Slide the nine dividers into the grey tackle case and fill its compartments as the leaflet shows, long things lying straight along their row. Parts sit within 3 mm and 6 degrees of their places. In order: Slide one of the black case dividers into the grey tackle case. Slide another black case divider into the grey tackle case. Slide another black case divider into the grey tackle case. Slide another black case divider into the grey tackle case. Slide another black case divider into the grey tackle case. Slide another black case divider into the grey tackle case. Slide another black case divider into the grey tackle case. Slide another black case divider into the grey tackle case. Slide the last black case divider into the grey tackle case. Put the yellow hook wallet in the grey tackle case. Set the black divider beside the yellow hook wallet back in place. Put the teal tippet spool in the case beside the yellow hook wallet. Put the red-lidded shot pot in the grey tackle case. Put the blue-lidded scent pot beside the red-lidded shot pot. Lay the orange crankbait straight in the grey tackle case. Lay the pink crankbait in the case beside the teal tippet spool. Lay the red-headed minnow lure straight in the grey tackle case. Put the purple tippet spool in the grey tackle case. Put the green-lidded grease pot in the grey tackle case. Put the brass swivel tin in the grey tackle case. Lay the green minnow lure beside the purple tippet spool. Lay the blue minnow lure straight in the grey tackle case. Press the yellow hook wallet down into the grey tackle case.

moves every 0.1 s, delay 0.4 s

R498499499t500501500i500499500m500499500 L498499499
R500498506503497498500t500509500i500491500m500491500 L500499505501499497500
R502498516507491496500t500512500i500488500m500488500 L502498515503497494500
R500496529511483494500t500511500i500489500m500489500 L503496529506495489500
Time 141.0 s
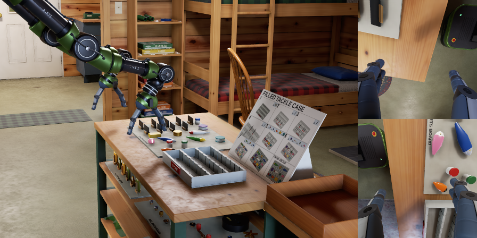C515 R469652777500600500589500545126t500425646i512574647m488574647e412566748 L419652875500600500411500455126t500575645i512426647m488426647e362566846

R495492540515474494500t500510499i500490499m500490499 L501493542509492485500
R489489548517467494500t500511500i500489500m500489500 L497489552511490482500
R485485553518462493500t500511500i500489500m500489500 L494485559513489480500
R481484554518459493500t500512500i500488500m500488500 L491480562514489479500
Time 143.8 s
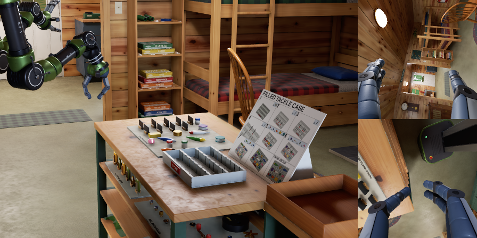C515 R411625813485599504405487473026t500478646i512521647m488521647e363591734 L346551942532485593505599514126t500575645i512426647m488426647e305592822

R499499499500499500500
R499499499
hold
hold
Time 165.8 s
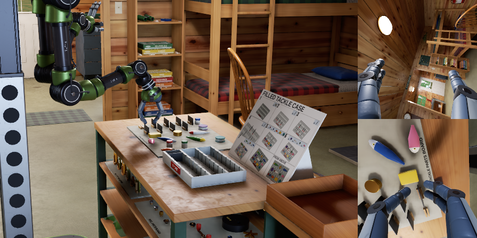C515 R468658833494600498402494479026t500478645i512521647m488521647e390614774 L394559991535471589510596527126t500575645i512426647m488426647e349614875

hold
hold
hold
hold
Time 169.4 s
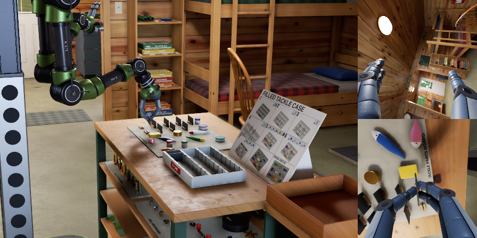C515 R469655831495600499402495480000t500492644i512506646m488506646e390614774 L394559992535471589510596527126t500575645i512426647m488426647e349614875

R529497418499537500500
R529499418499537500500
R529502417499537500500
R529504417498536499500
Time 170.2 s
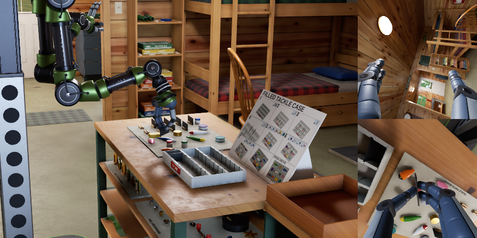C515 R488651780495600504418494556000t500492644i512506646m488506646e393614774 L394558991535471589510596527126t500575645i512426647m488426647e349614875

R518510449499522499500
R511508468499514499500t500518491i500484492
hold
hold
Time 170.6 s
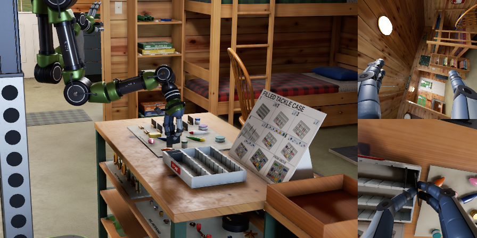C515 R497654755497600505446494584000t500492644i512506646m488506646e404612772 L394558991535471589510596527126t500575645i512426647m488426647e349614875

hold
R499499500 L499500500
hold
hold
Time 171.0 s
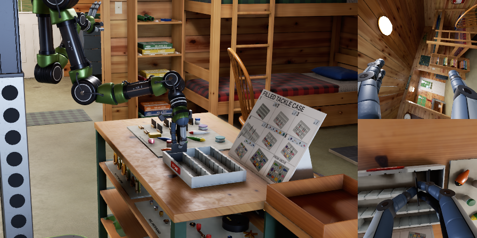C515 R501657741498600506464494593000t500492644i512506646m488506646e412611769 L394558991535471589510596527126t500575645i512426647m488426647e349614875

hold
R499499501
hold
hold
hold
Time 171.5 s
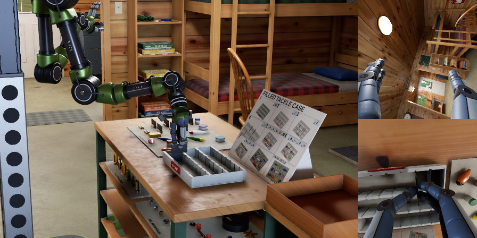C515 R502657741499600505464495593000t500492644i512506646m488506646e412611769 L394558991535471589510596527126t500575645i512426647m488426647e349614875

hold
hold
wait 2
R498500499
R497502499501500500500
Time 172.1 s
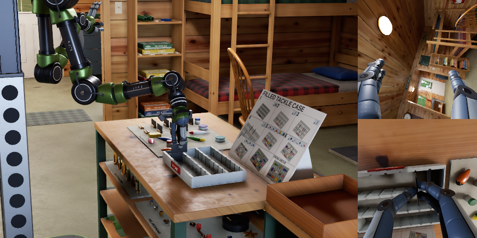C515 R502657742499600505464495593000t500492644i512506646m488506646e412611769 L394558991535471589510596527126t500575645i512426647m488426647e349614875

R497505499
R498506499
R499506499
R499506500
R499506500
R499505500
R499504500
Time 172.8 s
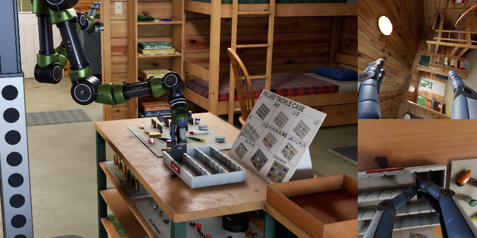C515 R501658741498600506464494593000t500492644i512506646m488506646e411611769 L394558991535471589510596527126t500575645i512426647m488426647e349614875

R499503500
R499504500
R499505500
R499506500
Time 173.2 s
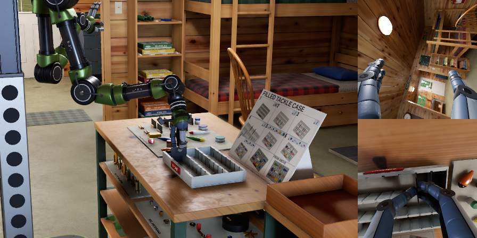C515 R501660741498600506464494593000t500492644i512506646m488506646e411611769 L394558991535471589510596527126t500575645i512426647m488426647e349614875

R499506499
R499506499
R499506499
R499506500
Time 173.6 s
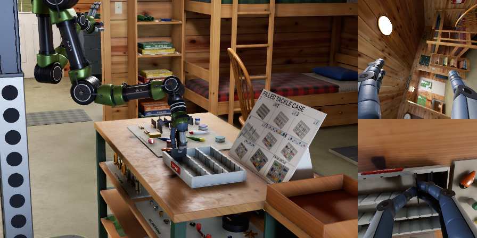C515 R501662741498600506464494593000t500492644i512506646m488506646e411611769 L394558991535471589510596527126t500575645i512426647m488426647e349614875

R499506500t500517492
R499506500
R499507499
R499507499
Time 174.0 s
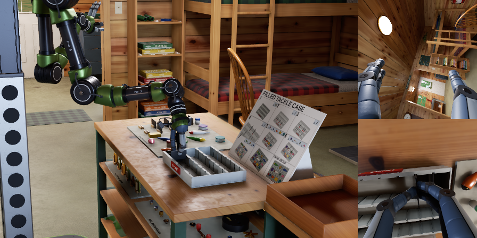C515 R501664741498600506464494593000t500492644i512506646m488506646e411611769 L394558991535471589510596527126t500575645i512426647m488426647e349614875

R499506499
R499506500
R499506500
R499506500
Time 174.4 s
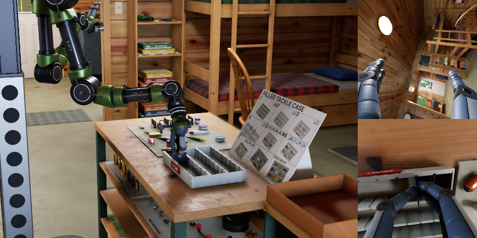C515 R501666741498600506464494593000t500492645i512506646m488506646e410611769 L394558991535471589510596527126t500575645i512426647m488426647e349614875

hold
hold
hold
hold
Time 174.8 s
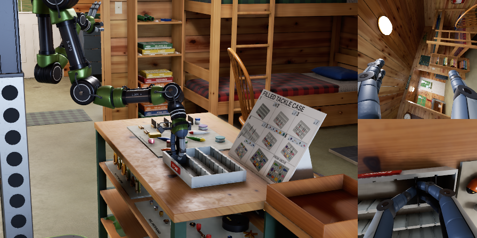C515 R501668741498600506464494593000t500492645i512506646m488506646e410611769 L394558991535471589510596527126t500575645i512426647m488426647e349614875

Rt500509496i500492496m500491496
R500500499t500501500i500499500m500499500
Rt500499500i500501500m500501500
R499499499t500497500i500503500m500503500
R499495500t500496499i500503499m500503499
R499491500t500492500i500509500m500509500
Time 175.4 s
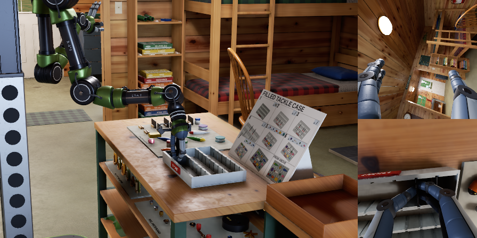C515 R501669741498600506464494593000t500492645i512506646m488506646e410611769 L394558991535471589510596527126t500575645i512426647m488426647e349614875

R499483500t500489500i500512500m500512500
R499479502500499500500t500491501
R497479511500496500500
R494483524500491500500
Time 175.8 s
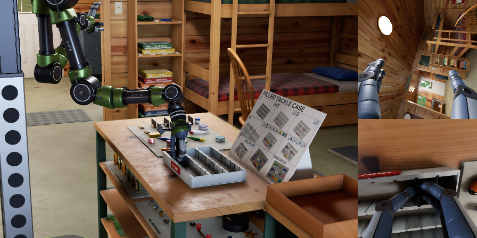C515 R501669741498600506464494593003t500489645i512509646m488509646e410611769 L394558991535471589510596527126t500575645i512426647m488426647e349614875

R489487543500485500500
R485489559500479501500
R483489571500475500500
R481490577500472500500
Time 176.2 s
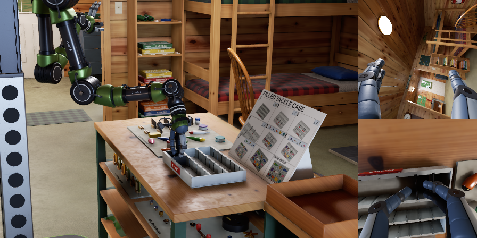C515 R501663742498600506463494593025t500478645i512520646m488520646e410611769 L394558991535471589510596527126t500575645i512426647m488426647e349614875

R480491579501471500500
R480493580501471500500
R481494580501471500500
R481496581501471500500
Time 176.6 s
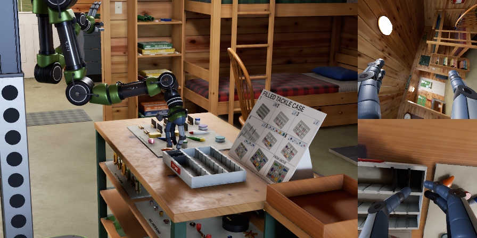C515 R497659758497600505445494584026t500478646i512521646m488521646e404613773 L394558991535471589510596527126t500575645i512426647m488426647e349614875

R481497581501471500500
R481498581501471500500
R480500581501471500500
R480501581501471500500
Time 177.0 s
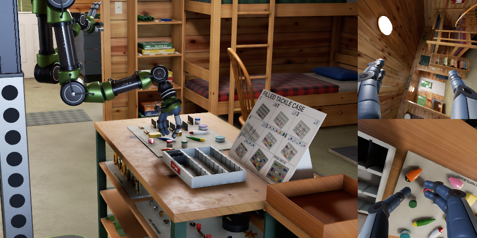C515 R491657784496600503422495562026t500478646i512521646m488521646e396613775 L394558991535471589510596527126t500575645i512426647m488426647e349614875

R480502581501471500500
R481503581501471500500
R481505581501471500500
R481506581501472500500
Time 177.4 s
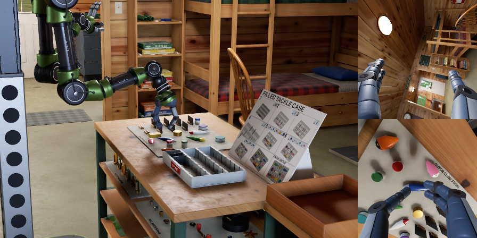C515 R486656807495600501408495538026t500478646i512521646m488521646e396613777 L394559991535471589510596527126t500575645i512426647m488426647e349614875

R481507579501472500500
R482508575501474500500
R485508563501477500500
R488508549501482500500
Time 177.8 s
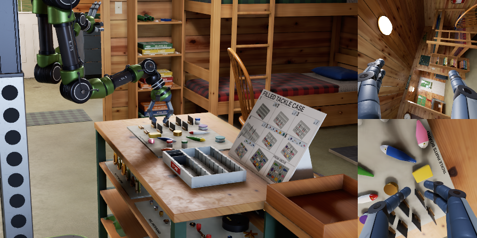C515 R479657836495600499400495502026t500478646i512521646m488521646e399613782 L394559991535471589510596527126t500575645i512426647m488426647e349614875

R493506530
hold
R499501504
hold
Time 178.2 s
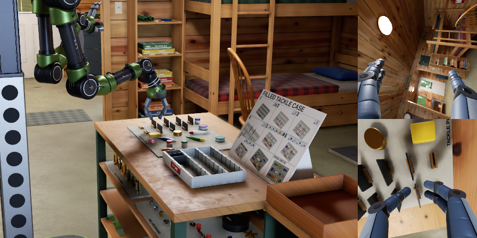C515 R474660860495600498404495473026t500478646i512521646m488521646e404611791 L394559991535471589510596527126t500575645i512426647m488426647e349614875

hold
hold
hold
hold
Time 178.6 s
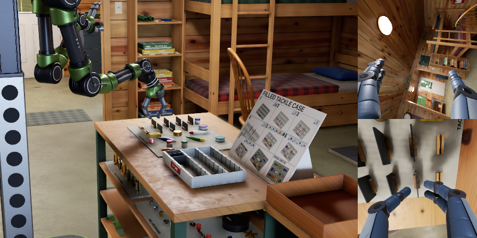C515 R472662868496600497407495464026t500478646i512521646m488521646e405610795 L394559992535471589510596527126t500575645i512426647m488426647e349614875

R500499498
hold
hold
hold
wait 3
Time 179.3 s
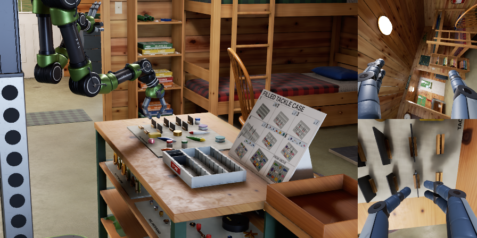C515 R472662868495600498407495464026t500478646i512521646m488521646e405610795 L394559991535471589510596527126t500575645i512426647m488426647e349614875

R499505499t500505500i500496500m500495500
R499511498
R499515498t500505500i500496500m500495500
R500515498500499501500t500505500i500496500m500495500
R500511499t500505500i500496500m500495500
R500507499t500505500i500496500m500495500
Rt500505500i500496500m500495500
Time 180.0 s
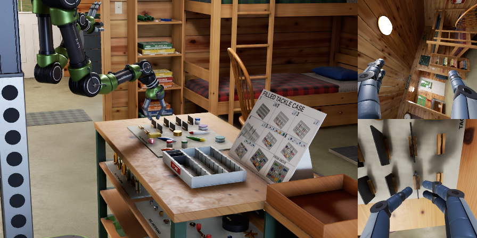C515 R472663868495600498407495464020t500481646i512519646m488518647e405610794 L394559991535471589510596527126t500575645i512426647m488426647e349614875

Rt500505500i500496500m500495500
Rt500505500i500496500m500495500
Rt500505500i500496500m500495500
R499497499t500501500i500496500m500499500
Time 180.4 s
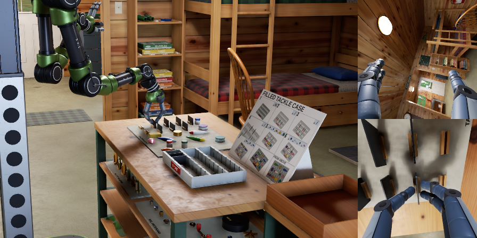C515 R472667868494600498407494464010t500487646i512514646m488513647e406610795 L394559991535471589510596527126t500575645i512426647m488426647e349614875

R499494499t500500499i500495500
R499489499t500506497i500497499m500495498
R499484499t500515493i500493496m500489495
R500479499t500522489i500488493m500483492
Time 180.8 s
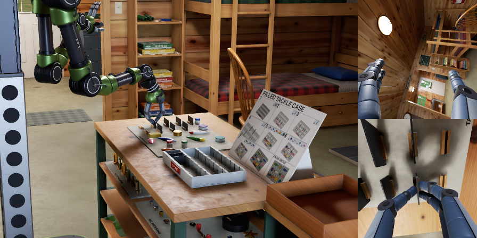C515 R472668868494600498407494463000t500492646i512510647m488509647e406610794 L394559991535471589510596527126t500575645i512426647m488426647e349614875

R500476497500501500500t500522488i500485492m500482491
R503478487500504500500t500520489
R506482473500508500500
R511487454500514500500
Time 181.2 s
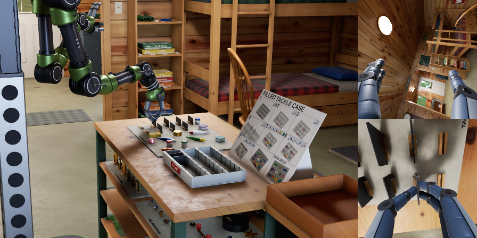C515 R472664868494600498407494463000t500493645i512509646m488508647e405610794 L394559991535471589510596527126t500575645i512426647m488426647e349614875

R515489438500519500500
R518490426500523500500
R519491420500525500500
R520492417500526499500
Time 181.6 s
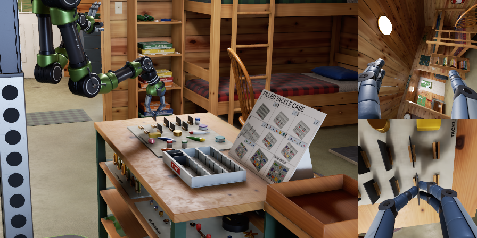C515 R473658863494600498405494468000t500494645i512509646m488508647e405610793 L394559992535471589510596527126t500575645i512426647m488426647e349614875

R520493416499526500500
R520494416499526500500
R521495416499526500500
R521496416499526500500
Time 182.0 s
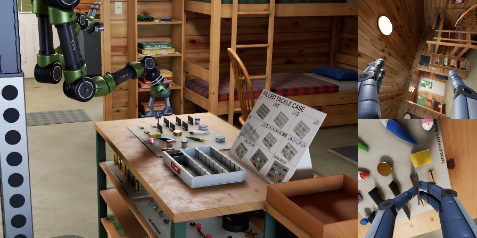C515 R478655844494600500401494489000t500494645i512509646m488508647e401612784 L394559991535471589510596527126t500575645i512426647m488426647e349614875

R521497416499526500500
R520498416499526500500
R521499416499527499500
R521501416499527499500
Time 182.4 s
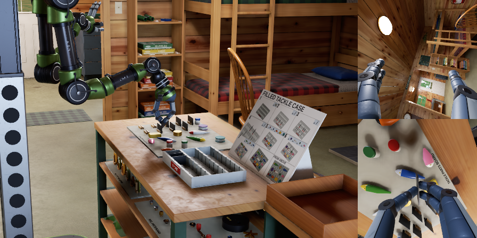C515 R486653814494600502402494521000t500494645i512509646m488508647e397613778 L394559991535471589510596527126t500575645i512426647m488426647e349614875

R521502416498526500500
R521503416499526500500
R521504415499526500500
R521505415499526500500
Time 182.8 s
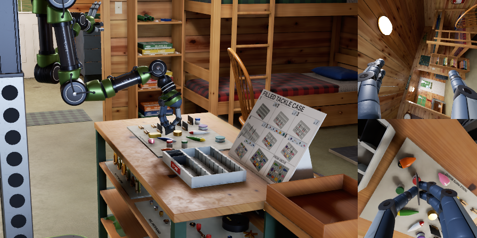C515 R493652787495600504413494549000t500494645i512509646m488508647e397613775 L394558991535471589510596527126t500575645i512426647m488426647e349614875

R521506416498526500500
R520506418498526500500
R519507422499525499500
R516507434499521499500
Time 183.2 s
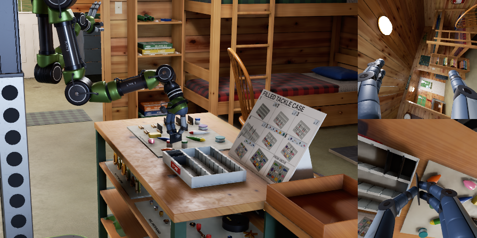C515 R499653760496600505431494572000t500494645i512509646m488508647e403613773 L394558991535471589510596527126t500575645i512426647m488426647e349614875

R512508448499516499500
R508505468
R504503484499505500500
R501500495
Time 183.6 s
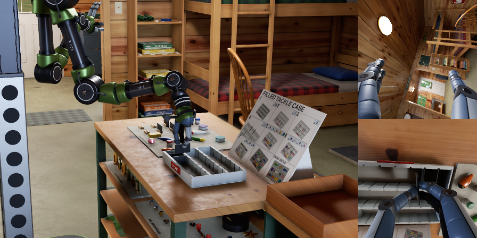C515 R506656735497600505454494588000t500494645i512509646m488508647e414610768 L394558991535471589510596527126t500575645i512426647m488426647e349614875

hold
Rt500519490i500484492m500481491
hold
hold
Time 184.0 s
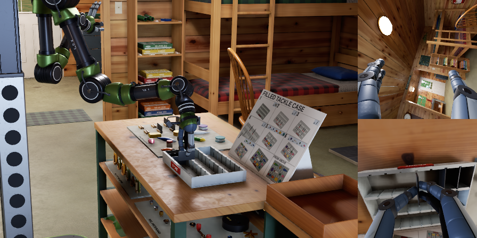C515 R508658724498600505464494593000t500494645i512509646m488508647e421608763 L394558991535471589510596527126t500575645i512426647m488426647e349614875

hold
R499499501
hold
hold
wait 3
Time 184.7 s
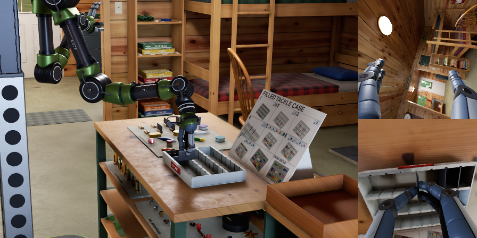C515 R508658724498600505464495593000t500494645i512509646m488508647e421607763 L394558991535471589510596527126t500575645i512426647m488426647e349614875

R498500500501499500500
R497502499503497501500
R497504499504496501500
R497506499
R498506500
R498505500
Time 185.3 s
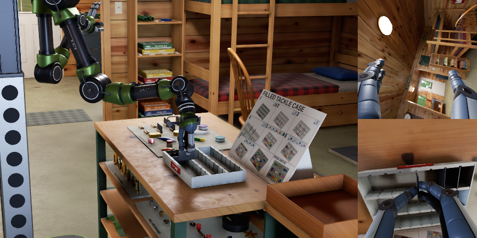C515 R508658724498600505464495593000t500494645i512509646m488508647e421607763 L394558991535471589510596527126t500575645i512426647m488426647e349614875

R499504500
R499503500
R499504500
R499504500
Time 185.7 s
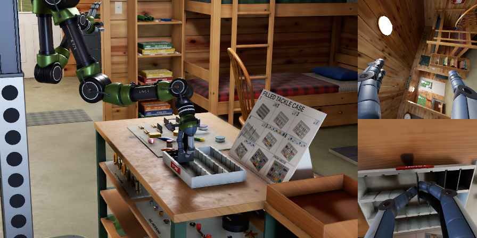C515 R508660724497600508461491592000t500494645i512509646m488508647e421607763 L394558991535471589510596527126t500575645i512426647m488426647e349614875

R499505500
R499506500
R499506500
R499506500
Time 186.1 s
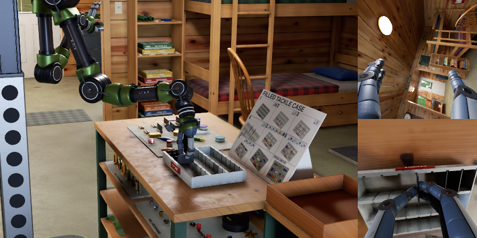C515 R508661724497600508461491592000t500494645i512509646m488508647e421607763 L394558991535471589510596527126t500575645i512426647m488426647e349614875

R499506500
R499506500
R499506500
R499506500
